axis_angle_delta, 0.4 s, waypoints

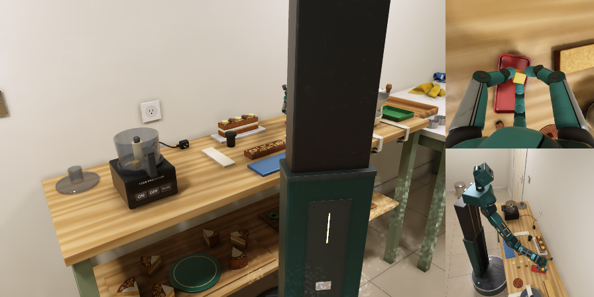R 644 -99 43, 31 -10 -94, -19 -98 4, 21, tips 0 -17 152, 16 9 153, -18 10 152. Base. Camera -960 299 619, 91 -2 -41, -5 -100 -5

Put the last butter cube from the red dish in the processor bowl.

position: -0.9 12.4 9.2; rotation: -0.15 -0.64 0.75 17.2; gripper: 0.7; thumb: 0.0 0.6 -0.3; index: -1.2 -0.5 -0.6; middle: 1.2 -0.6 -0.6
base: 0.0 0.0 0.0
